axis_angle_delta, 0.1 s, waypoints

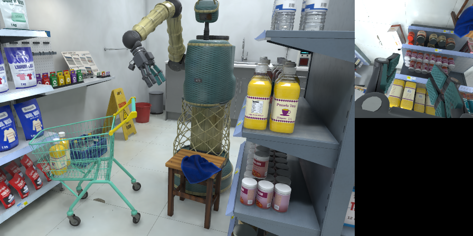R 903 19 1013, 8 61 -79, -99 13 0, 66. Base. Camera 1953 557 1195, -89 -36 -29, -38 92 2

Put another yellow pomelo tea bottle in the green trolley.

position: 0.1 5.3 1.6; rotation: 0.93 -0.09 0.37 6.8
base: 0.0 0.0 0.0
